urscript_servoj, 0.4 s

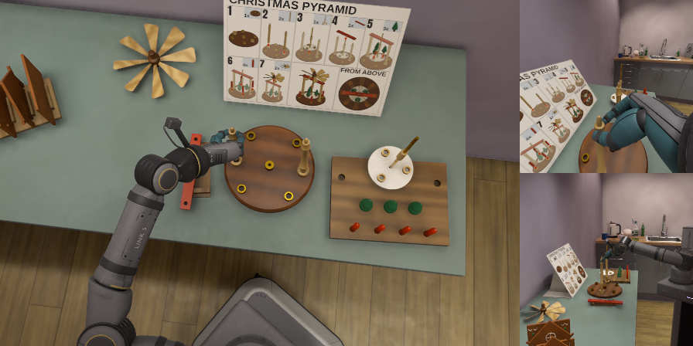R joints -33 84 -104 103 48 56 99, 404 -342 233, 37 -60 -71, -85 -52 0, 5, tips 14 26 104, 14 49 106, 6 38 53. Torso joints 593. Base. Camera 124 -114 1192, 18 -20 -96, -76 -65 -1
servoj([-0.5693, 1.4741, -1.8073, 1.8008, 0.8425, 0.9767, 1.7330])
rq_move(239)
set_thumb([0.014, 0.026, 0.104])
set_index([0.014, 0.049, 0.106])
set_middle([0.006, 0.038, 0.053])
set_torso([0.593])
set_base([0.000, 0.000, 0.0000])

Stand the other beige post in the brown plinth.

servoj([-0.5669, 1.4764, -1.8026, 1.7995, 0.8448, 0.9737, 1.7357])
rq_move(255)
set_thumb([0.015, 0.036, 0.101])
set_index([0.015, 0.038, 0.102])
